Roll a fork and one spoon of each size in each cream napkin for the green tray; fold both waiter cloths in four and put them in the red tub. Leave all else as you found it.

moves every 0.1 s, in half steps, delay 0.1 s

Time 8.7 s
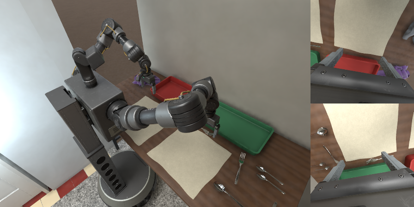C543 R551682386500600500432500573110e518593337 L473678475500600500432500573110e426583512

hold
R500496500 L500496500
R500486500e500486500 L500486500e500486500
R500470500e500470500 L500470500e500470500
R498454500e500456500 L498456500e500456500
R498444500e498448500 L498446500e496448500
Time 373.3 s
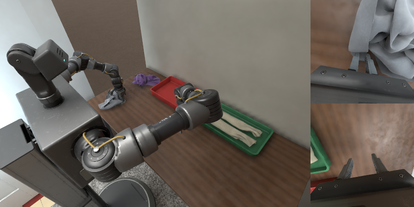C543 R527704406499600499428499430055e537605354 L409731512501600500438500578018e364623497

hold
L500506500
hold
hold
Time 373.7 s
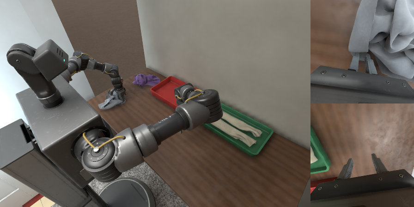C543 R527704406499600499428499430055e537604354 L409731512501600500438500578018e364623497

L498504500
hold
L498504500500500500491
L500506500500500500491
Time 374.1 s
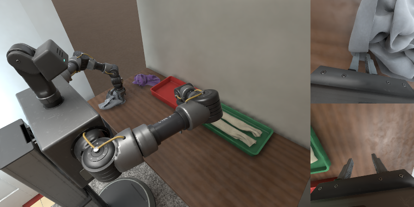C543 R527704406499600499428499430055e537605354 L409731512500600500438500578018e364623497

L500506500500500502491
L498504500
L498504502500500502504
hold
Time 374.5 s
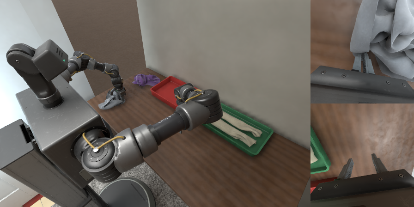C543 R527704406500600500428499430055e537604354 L409731512500600500438500578008e364623497

L498506500500500500496
L500504500
L500504500502500500495
hold
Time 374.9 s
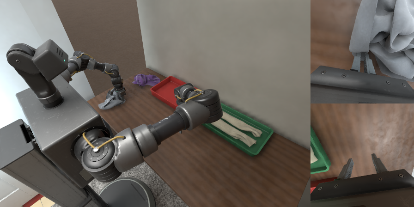C543 R527704406500600499428499430055e537604354 L409731512500600500438500578009e364623497

L498504500500500500505
L498506500500500500500
L500504500500500500495
hold
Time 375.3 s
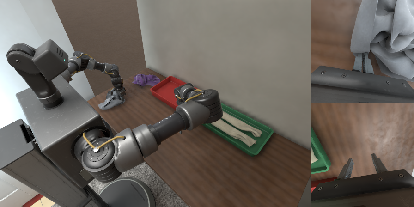C543 R527704406499600499428499430055e537604354 L409731512500600500438500578006e364623497

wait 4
L500506500
hold
L500504500
hold
hold
L500496500500500500510
L500486500500500500520
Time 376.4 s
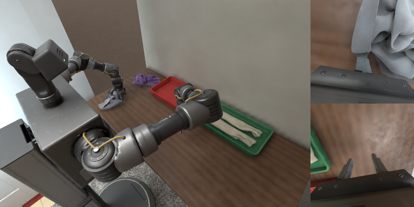C543 R527704406500600499428499430055e537605354 L409731512500600500438500578000e364623497

L502472502
L502464500500500500528
L500460494
L495464486
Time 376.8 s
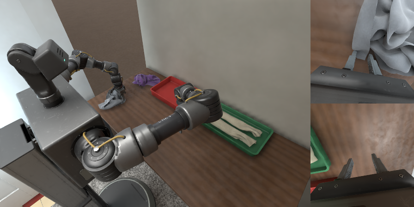C543 R527704406499600499428499430055e537604354 L409726512501600500438500578036e362621497

L491472483
L487484481
L484500479
L485512481
